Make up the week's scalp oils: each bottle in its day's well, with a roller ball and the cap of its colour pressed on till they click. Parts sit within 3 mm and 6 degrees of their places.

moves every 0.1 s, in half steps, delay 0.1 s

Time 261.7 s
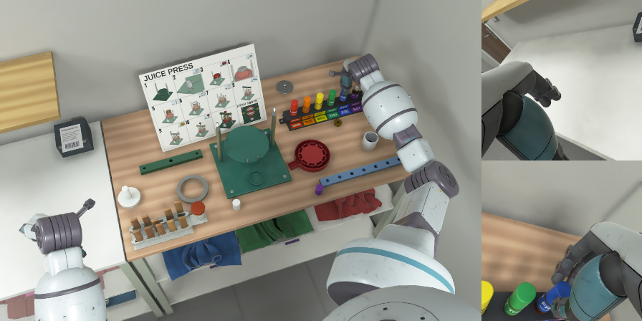C558 R599823540500600500517500599017t519539653i534576654m509576655e635780407 L374778365500600501591500459119t521514652i530370654m506370654e425771252

R500520500t500505499i500498499m500497499
R500508500t500499500i500501500m500501500
hold
Ri500501500m500501500
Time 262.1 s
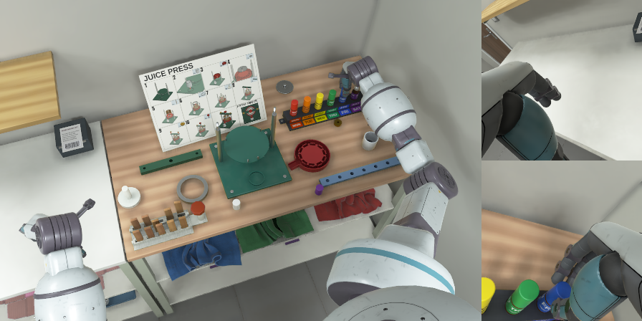C558 R599826540500600500517500599021t519536653i534577654m509578655e635781407 L374778365500600501591500459119t521514652i530370654m506370654e425771252

Rt500500499i500501500m500501500
Rt500498500i500503500m500503500
Rt501493500i500508500m500508499
Rt502492500i500508500m500508499
Rt502495500i500505500
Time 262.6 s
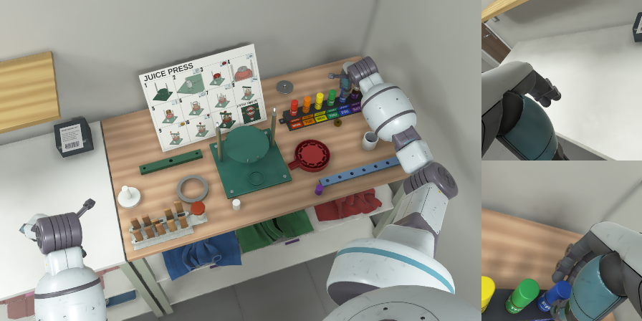C558 R599826540500600500517500599030t519533653i534582654m509583655e635781407 L374778366500600500591500459119t521514652i530370654m506370654e425771252

Rt502499500m500501500
hold
R500498500t501498500i500502500m500502500
R500486500t500495500i500505500m500505500
R500468498
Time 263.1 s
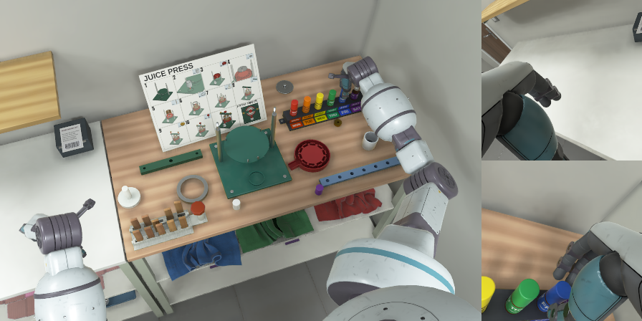C558 R599826540500600500517500599038t521529653i534587654m509587654e635780407 L374778365500600501591500459119t521514652i530370654m506370654e425771252

R496440490500496500500
R492424474498492500500e524482494
R482430446498490500500e532498476
R474452418500488500500e538516458
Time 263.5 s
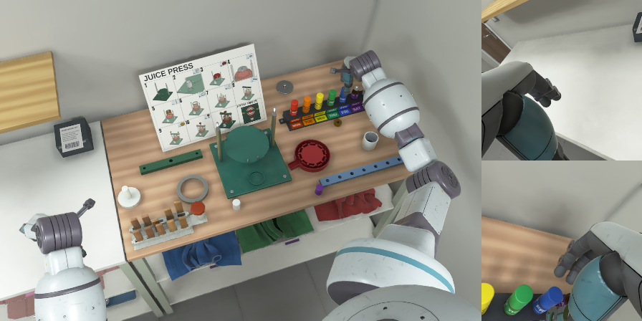C558 R598814537500600500513500599045t521525653i534590654m509591654e639778405 L374778366500600501591500459119t521514652i530370654m506370654e425771252

R468478398500486500500
R464494390498484500500
R464504386496484500500
R462504386496484500500e532536434
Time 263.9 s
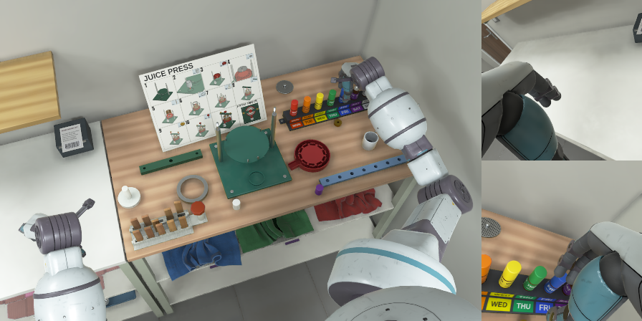C558 R593809520500600501505499600045t521525653i534591654m509591654e645784396 L374778365500600501591500459119t521514652i530370654m506370654e426770252

R462502386498484502500e532528436
R462504386498482502500
R462500386498482502500
R464502386496482500500
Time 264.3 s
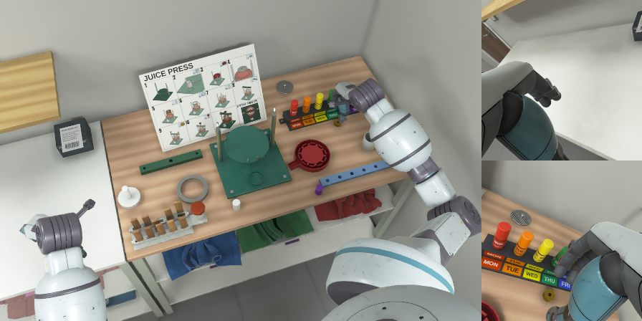C558 R584809495500600502492498600045t521525653i534591654m509591654e653792379 L374778366500600501591500459119t521514652i530370654m506370654e425771252

R464504386496482500500e524518440
R462504388498482500500e524512442
R462502386498482500500e524510440
R464502386498482500500e520510442
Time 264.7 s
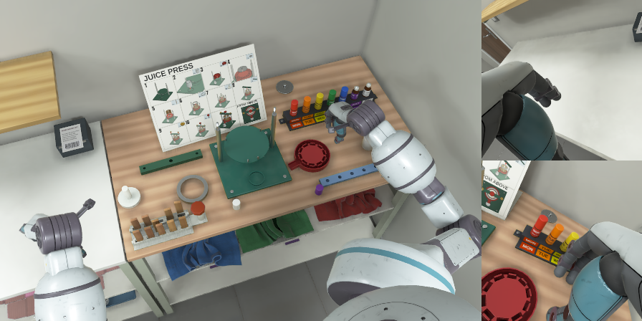C558 R577809472500600501480499598045t521525653i534591654m509591654e658795367 L374778366500600501591500459119t521514652i530370654m506370654e425771252

R464504388496484502500e518510444
R464514392496484502500
R466536406498484502500
R474566422498484500500
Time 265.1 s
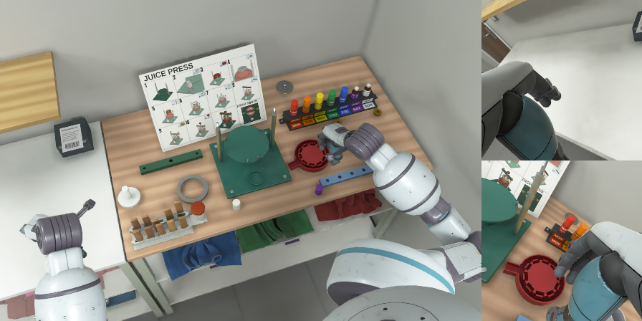C558 R570810450500600501469499595045t521525653i534591654m509591654e661798355 L374778365500600501591500459119t521514652i530370654m506370654e425771252

R484588448498486500500
R490594470498488500500
R494582486498492502500
R498564494498494502500
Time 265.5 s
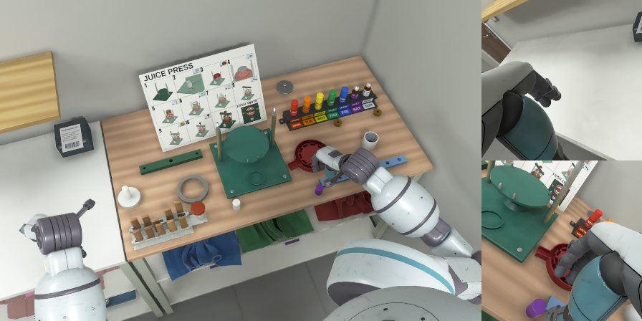C558 R567827441501600500461500592046t521525653i534591654m509591654e661801343 L374778365500600501591500459119t521514652i530370654m506370654e425771252

R500540498
R500524498500498500500
R498510498
R500504500
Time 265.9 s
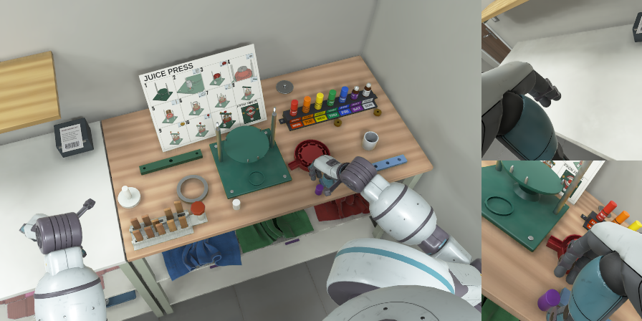C558 R567834440500600500459500591046t521525653i534591654m509591654e661802341 L374778366500600500591500459119t521514652i530370654m506370654e425771252

hold
hold
hold
R500518500
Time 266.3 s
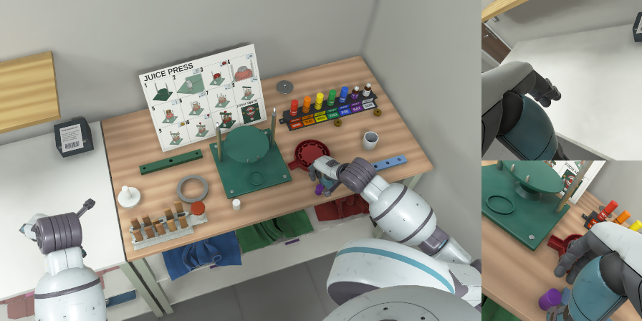C558 R567835440500600500459500591046t521525653i534591654m509591654e661802341 L374778365500600500591500459119t521514652i530370654m506370654e425771252

R500534500
R500544500
R500536500e500502490
R500524500e500500496
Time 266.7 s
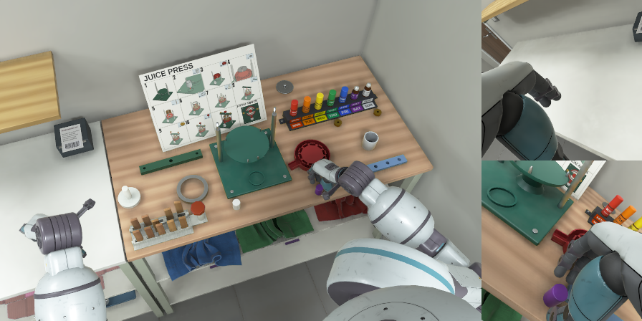C558 R567842440500600500459500591046t521525653i534591654m509591654e660804338 L374778365500600501591500459119t521514652i530370654m506370654e425771252

hold
R500500500
Rt500502500i500499500m500498500
Rt500505500i500495500m500495500
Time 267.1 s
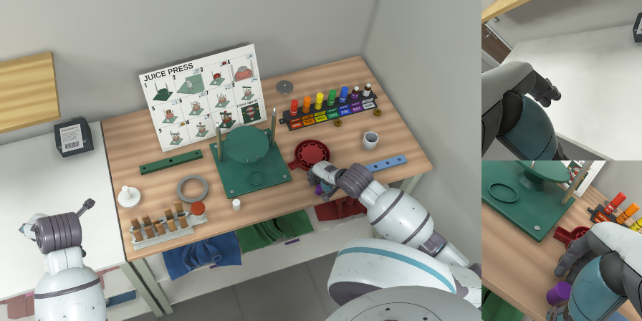C558 R567843440500600500459500591045t521525653i534590654m509591654e660804338 L374779365500600500591500459119t521514652i530370654m506370654e426771252

Rt500509500i500492500m500492500
Rt500511500i500490500m500490500
Rt500510500i500489500m500489500
Rt500508500i500495500m500495500
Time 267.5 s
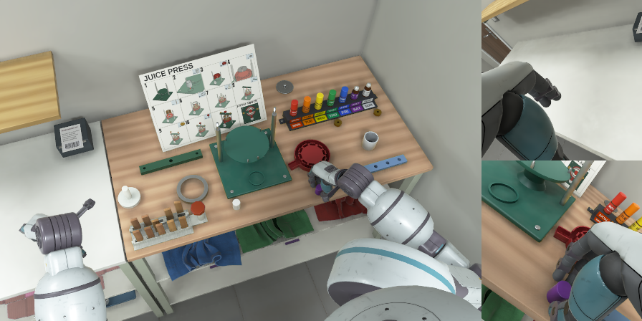C558 R567843440500600500459500591023t521536653i534580655m509580655e660804338 L374778365500600500591500459119t521514652i530370654m506370654e426771252

Rt500502500i500495500m500495500
Rt501502499i499499499m500498499
Rt502511496i499494498m499494497
Rt503520494i498491497m499491496
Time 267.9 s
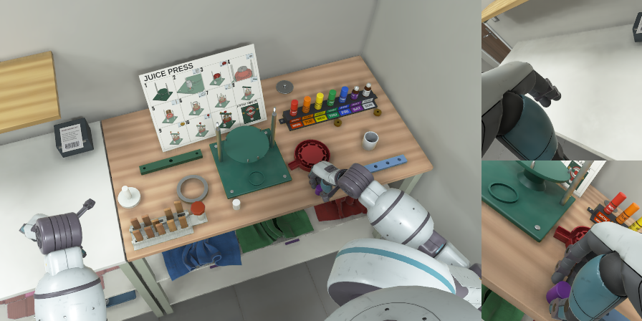C558 R567843440500600500459500591021t521536653i534577654m509577655e660804338 L374778365500600500591500459119t521514652i530370654m506370654e426771252

Rt502521493i499490497m499490496
Rt502520494i498489497m499490496
Rt502520494m500489496
Rm500489496
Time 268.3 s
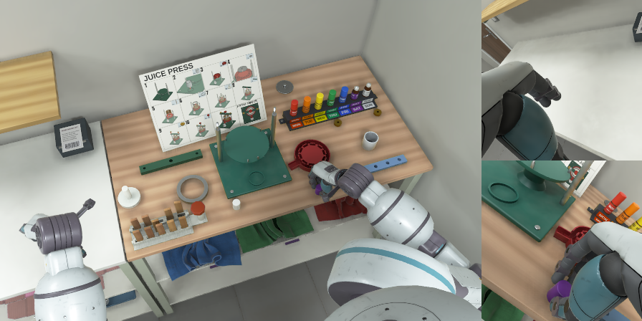C558 R567843440500600500459500591017t522539652i534577654m508577654e660804338 L374778365500600500591500459119t521514652i530370654m506370654e426771252

hold
hold
R500486502
R502468506
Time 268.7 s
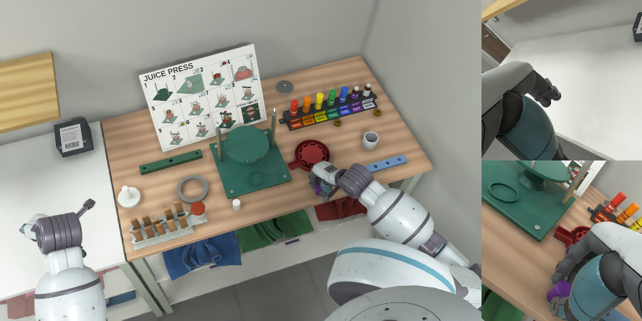C558 R567842440500600500459500591017t522539652i533576654m509576654e660804338 L374778365500600500591500459119t521514652i530370654m506370654e426771252

R510442524500502500500
R520428548500504500500
R530426572500506500500
R538434586500506500500
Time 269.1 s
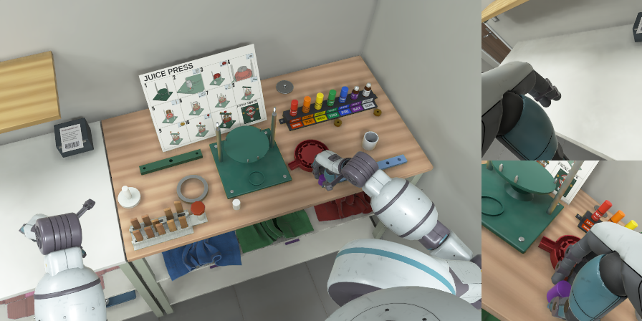C558 R570831446500600500460500592017t522539652i533576654m509576654e662801344 L374778365500600501591500459119t521514652i530370654m506370654e426770252

R542444596500506500500
R542450600500506500500
R542456600500508500500
R544458602502508498500
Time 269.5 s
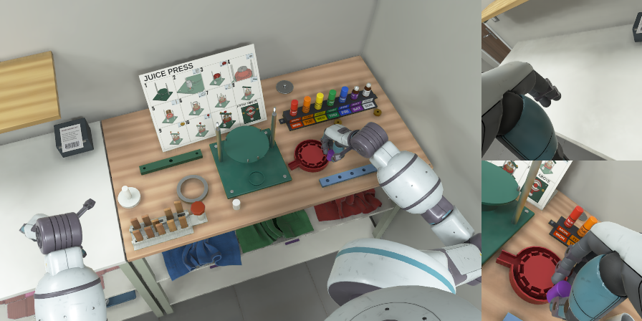C558 R579819468499600499465500594017t522539652i533576654m509576654e661795361 L374778365500600501591500459119t521514652i530370654m506370654e426771252

R546462604502508498500e494468566
R546466604502508500500e490468566
R546470604500508500500e488468564
R546470606502508500500t501520494m499490496e482470564
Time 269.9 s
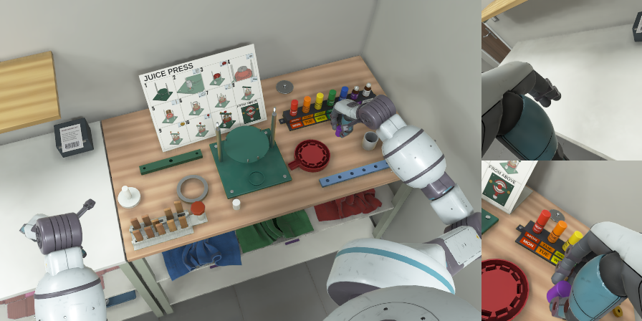C558 R587813486499600499470501595017t522539652i533576654m509576654e660790371 L374779365500600500591500459119t521514652i530370654m506370654e425771252

R544474606502508498500e482468564
R544476606502508498500e480466564
R546480606502508498500e478464564
R548484608502508500500e472466564
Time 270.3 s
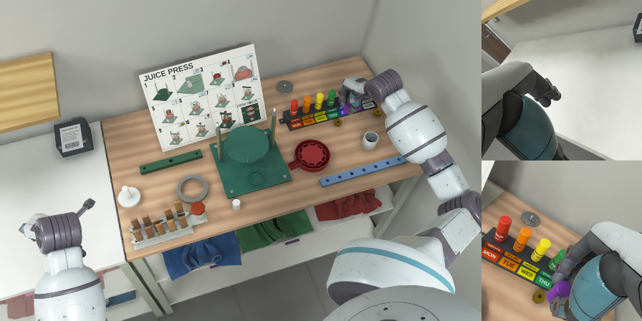C558 R596808508500600499474501597017t521539652i533576654m509576654e656783385 L374778365500600501591500459119t521514652i530370654m506370654e425771252

R548488608502508500500e470462566
R546492608502506500500e470458562
R544502602502506498500
R540506594504506498500
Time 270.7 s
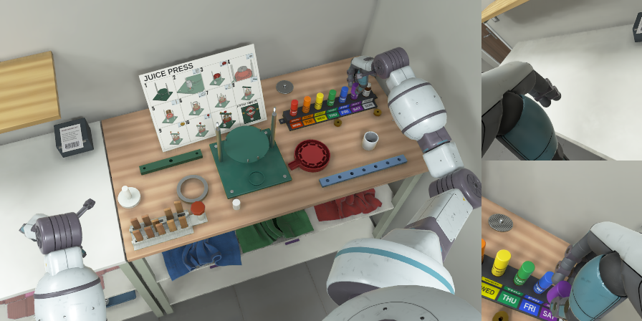C558 R605806529499600498479501598017t521539652i533576654m509576654e650775398 L374779365500600500591500459119t521514652i530370654m506370654e425771252

R532514574
R526520554
R516518532502502498500
R508514516
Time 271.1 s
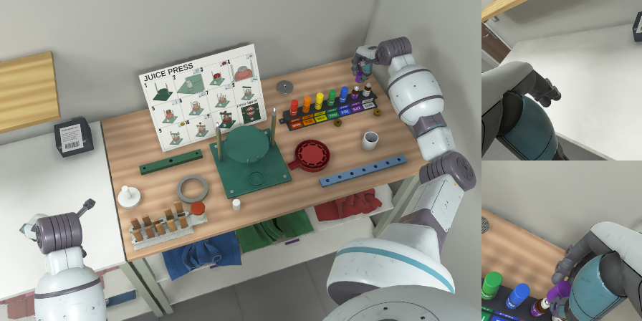C558 R611808544499600499481501598017t521539652i533576654m509576654e642768409 L374778366500600500591500459119t521514652i530370654m506370654e425771252

R502510506
hold
hold
hold
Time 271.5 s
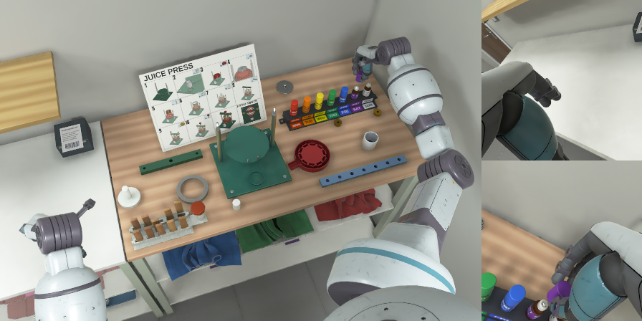C558 R611809545500600500482500598017t521539652i533576654m509576654e642768410 L374778365500600500591500459119t521514652i530370654m506370654e425771252

R500516498
R500530500
R500542500
R500542500
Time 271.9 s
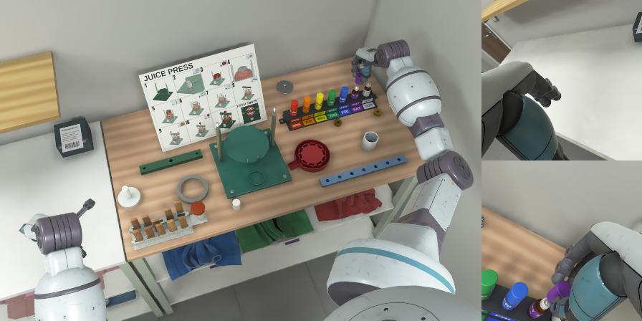C558 R611814545500600500482500598017t521539652i533576654m509576654e641769409 L374778365500600500591500459119t521514652i530370654m506370654e425771252

R502540500
R500536500
R500530500
R500530500e500506494
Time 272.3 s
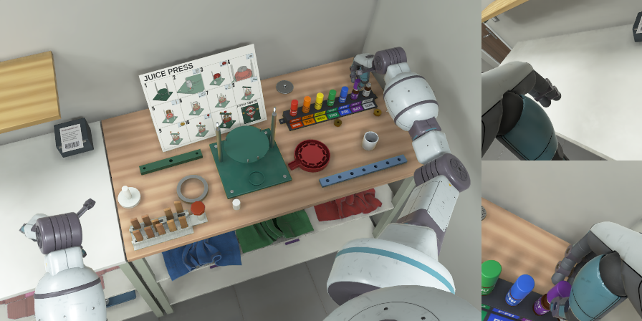C558 R611822545500600500482500598017t521539652i533576654m509576654e640772409 L374778365500600500591500459119t521514652i530370654m506370654e425771252

R500526500e500504496
R500522500e500502498
hold
hold
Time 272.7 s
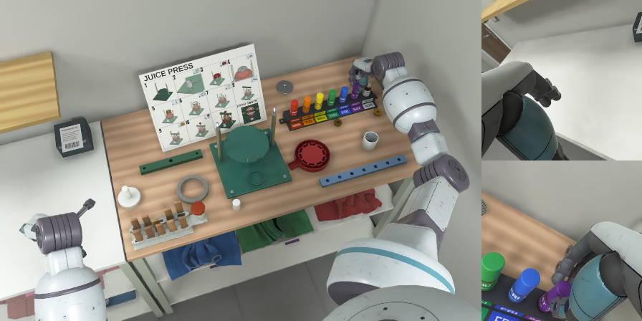C558 R611826545500600500482500598017t521539652i533576654m509576654e640772408 L374778366500600501591500459119t521514652i530370654m506370654e425771252

hold
R500504500
hold
Rt503532488i498484494m499484493
R500508500t504541482i497479492m499480490
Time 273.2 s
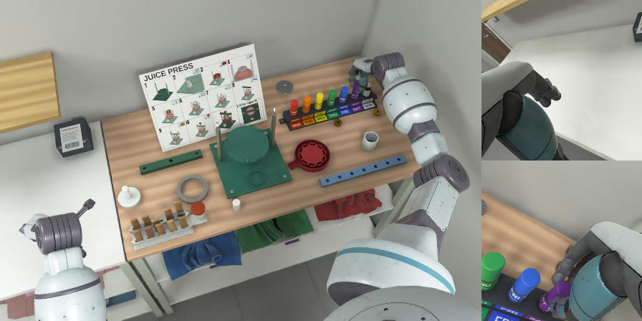C558 R611826545500600500482500598017t521539652i534576654m508576654e640772408 L374778365500600501591500459119t521514652i530370654m506370654e425771252

R500512500t505541481m499479490
R500518500t505542480i496478491m499478489
R502522500t506542481
R502528500m499477489
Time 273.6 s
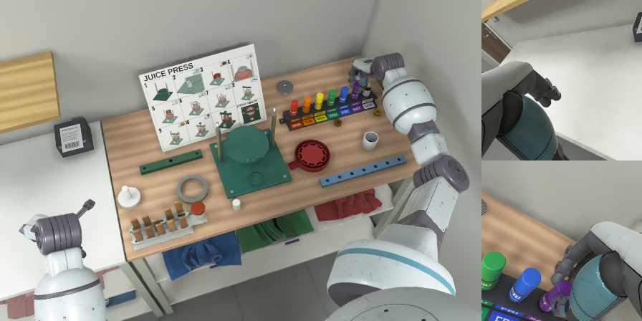C558 R611826545500600500482500598015t520541652i534574654m508577654e640773408 L374778365500600501591500459119t521514652i530370654m506370654e425771252

R502530502
R502532502t507542481
R504534502
R504536502
R504538502
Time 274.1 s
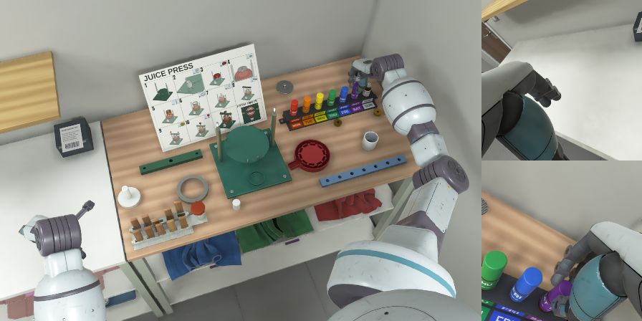C558 R611826544500600501481499598014t519540652i534573653m507576653e640773408 L374778364500600501591500459119t521514652i530370654m506370654e425771252

hold
hold
R504518502t507537484i497484494m501481492
R504498502t506531487i497486495m501484493
R502488504t505528490i497488496m501485494
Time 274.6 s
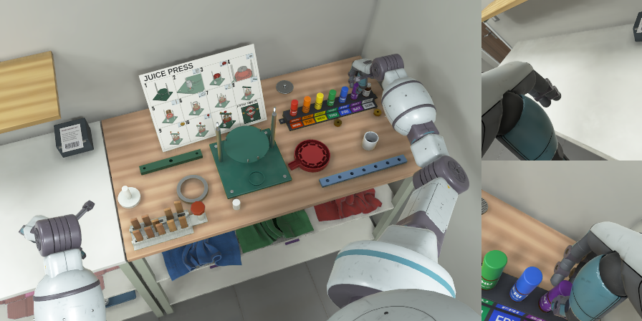C558 R611826544501600501481499598014t520540652i534573654m507576654e640773408 L374779365500600501591500459119t521514652i530370654m506370654e425771252

R500480502t504525492i497489497m501486495
R500480498t503522492i497489496m501487495
R500486496t502520494i498491497m500488496
Rt501517495i498492497m500489496
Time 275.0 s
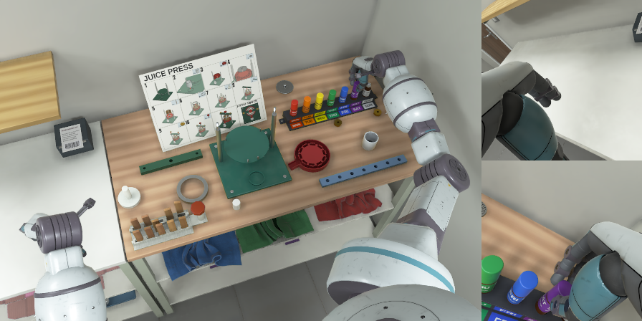C558 R611823545500600500482500598016t521540652i534574654m509577655e640772408 L374778366500600501591500459119t521514652i530370654m506370654e425771252

Rt501516495m500490496
Rt501515495i498493497m500491496
Ri498494498
Rt501518494i498492497m500490496
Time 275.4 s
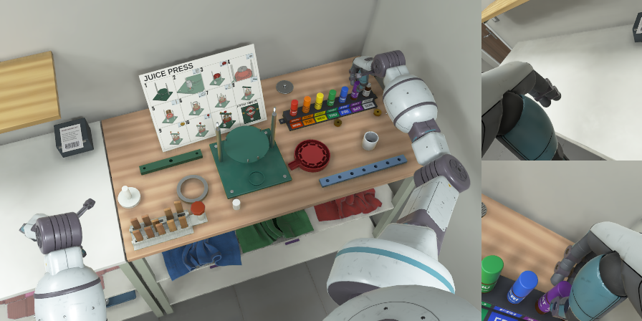C558 R611823545500600500482500598016t521538653i534574654m509576654e640772408 L374778366500600500591500459119t521514652i530370654m506370654e425771252

Rt502523493i498491497m500488495
Rt502524492i498490497
hold
Rm499487495
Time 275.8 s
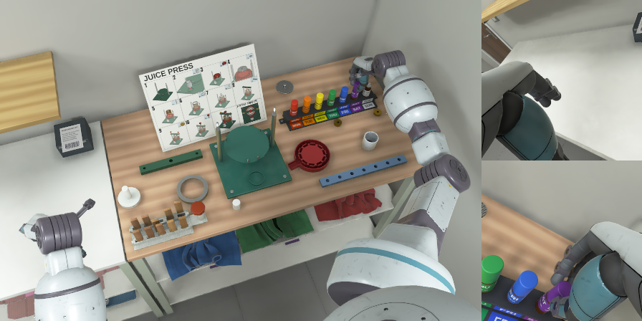C558 R611823545500600500482500598016t521539653i534574654m509576654e640772408 L374778365500600501591500459119t521514652i530370654m506370654e425771252

R500510500
R500522500t501519494i498492497m499490496
R500520500t500507498i499497499m500496498
Rt500499500i500501500m501500500
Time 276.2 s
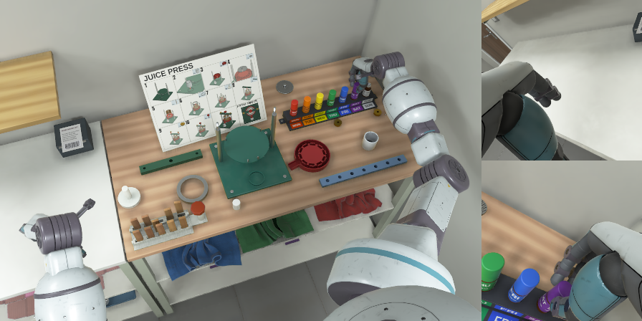C558 R611826545500600500482500598016t521539653i534574654m508576654e640773408 L374778365500600500591500459119t521514652i530370654m506370654e425771252

Rm501501500
Rt500499500i500501500m501501500
R500504500i500501500m500501500
Rt500498500i500503500m500503500
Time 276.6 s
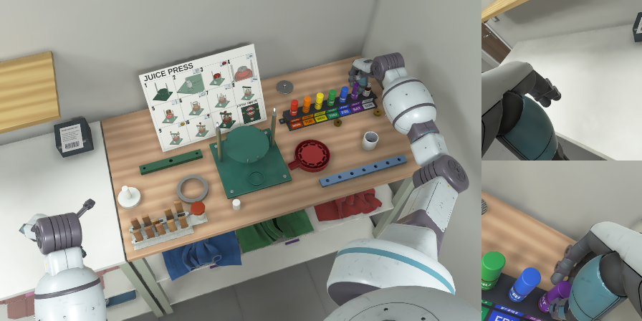C558 R611826545500600500482500598020t521536653i535576654m509578654e640773408 L374778365500600501591500459119t521514652i530370654m506370654e425771252

Rt500494500i500509500m500508500
Rt500492500i499511500m500510500
Rt500494500i499507500m500506500
Rt500498500m500501500
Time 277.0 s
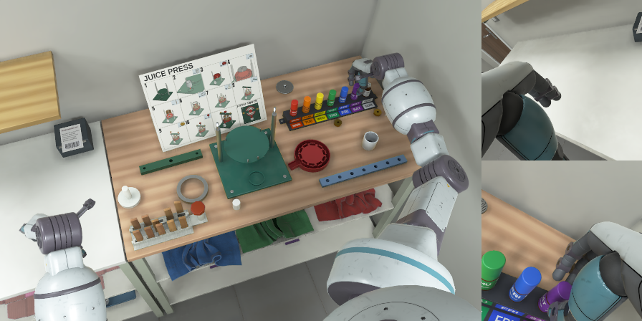C558 R611827545500600500482500598037t521529653i534586654m509587654e640773408 L374778365500600500591500459119t521514652i530370654m506370654e425771252

Rt501501500
R500498500t501499500i500502500m500501500
R500486500t500496500i500504500m500505500
R500470498i500504500
R496442494500494500500
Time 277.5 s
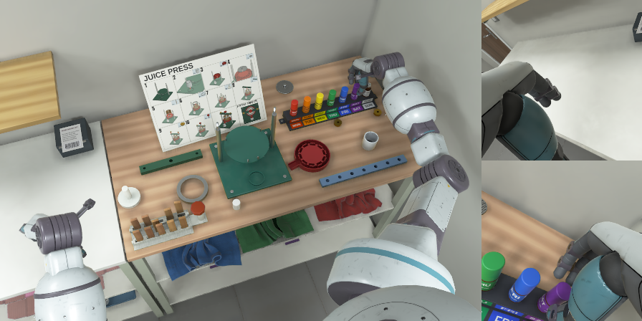C558 R611824545500600500482500598043t521527653i534589654m509590654e640772408 L374778366500600500591500459119t521514652i530370654m506370654e425771252

R494420484500486500500
R482414462500480500500
R472428436500478500500e538500470
R460458414500476500500
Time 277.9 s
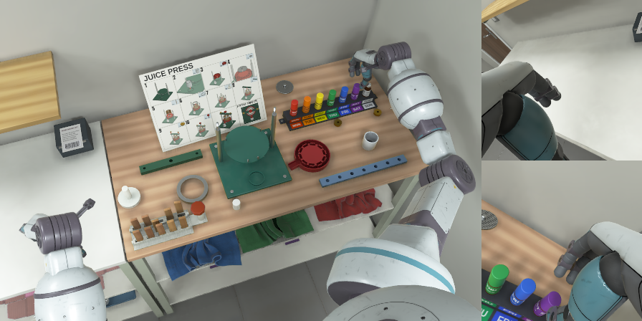C558 R609810540500600500472500596045t521526653i534590654m509591654e643771407 L374778366500600501591500459119t521514652i530370654m506370654e425771252

R454486402498474500500
R450508396498472500500
R446518398498470500500
R442520400498468502500e526528448
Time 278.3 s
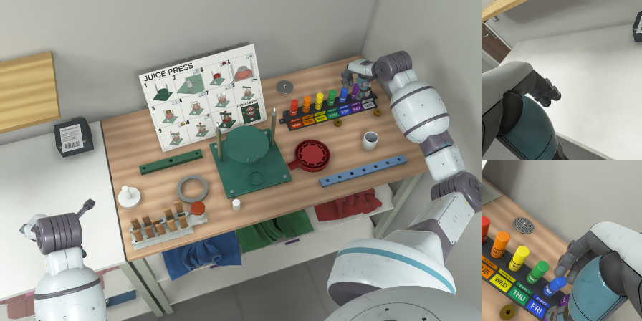C558 R600807520501600501455499590045t521525653i534590654m509591654e651776396 L374778365500600500591500459119t521514652i530370654m506370654e425771252

R438518402496468502500
R436514402496468502500
R432516404496468500500
R428514406498466500500
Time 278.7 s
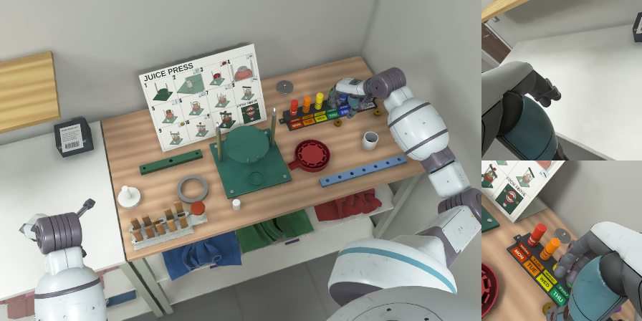C558 R586810499501600501435500576045t521525653i534590654m509591654e657783384 L374779365500600500591500459119t521514652i530370654m506370654e426770252

R426512410498466502500
R426510410498466502500
R426510410496466502500
R424508410498466502500e506500490
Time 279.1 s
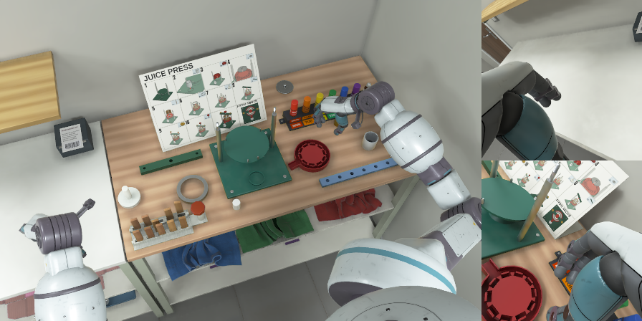C558 R573811483501600501421500561045t521525653i534590654m509591654e658785380 L374778365500600500591500459119t521514652i530370654m506370654e426770252

R422510412498466502500e502500494
R418510414498466500500
R416508416498466500500
R414508418498466502500
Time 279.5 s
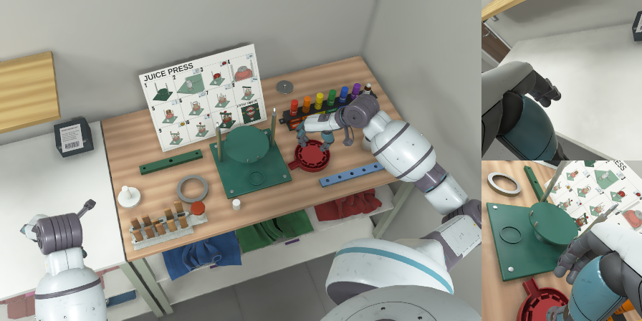C558 R558813465501600501409500542045t521525653i534590654m509591654e659785379 L374779365500600500591500459119t521514652i530370654m506370654e425772252

R414512420498468502500
R412516424498468502500
R408516428498470500500
R406520432498470500500
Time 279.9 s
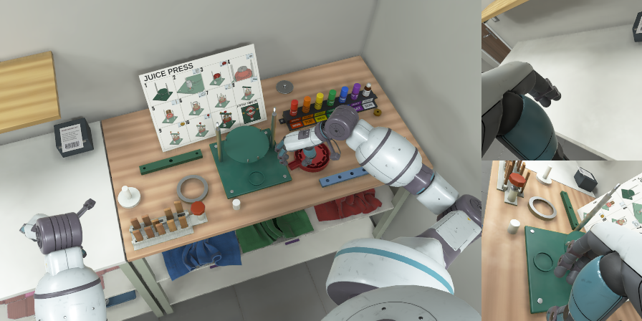C558 R539815448501600501402500518045t521525653i534590654m509591654e655785384 L374778365500600500591500459119t521514652i530370654m506370654e425771252

R402520436498472502500
R400524444498472502500
R398526450498474502500
R396530456498474500500
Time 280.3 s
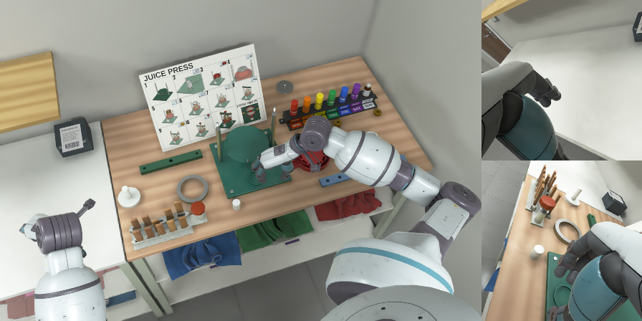C558 R519820436501600501400501499045t521525653i534590654m509591654e646783396 L374778365500600500591500459119t521514652i530370654m506370654e425771252

R396534460498478502500
R400538466500484502500
R410544468
R430542476
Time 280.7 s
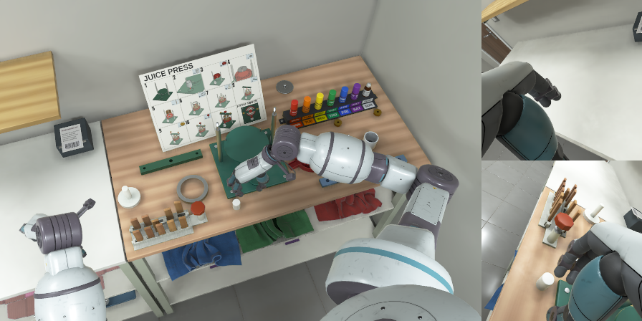C558 R500827429501600500401501487045t521525653i534590654m509591654e633782408 L374778366500600500591500459119t521514652i530370654m506370654e425771252

R452540482
R474532490
R488526496
R496514500
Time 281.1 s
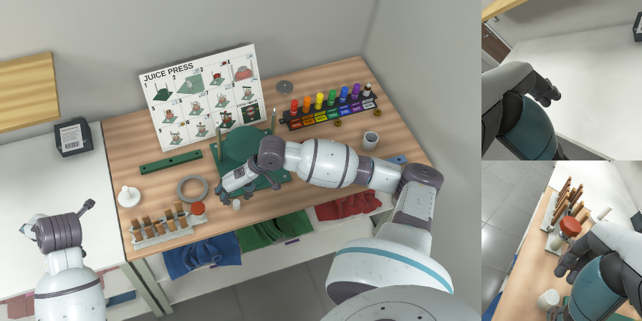C558 R493834426500600500401500487045t521525653i534590654m509591654e628785409 L374778365500600500591500459119t521514652i530370654m506370654e425771252

R498506500
hold
hold
hold
R500518500
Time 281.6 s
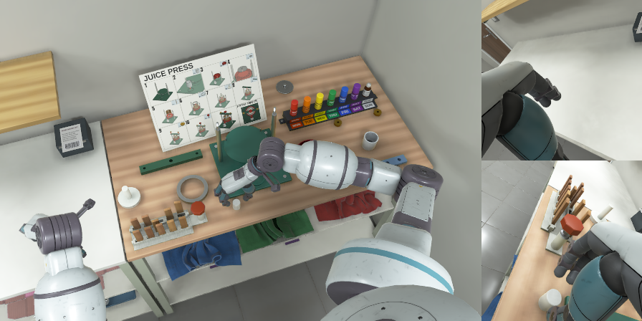C558 R493835426500600500401500487045t521525653i534590654m509591654e628785408 L374778365500600501591500459119t521514652i530370654m506370654e425771252

R500536500
R500546500
R498538500
R498522500
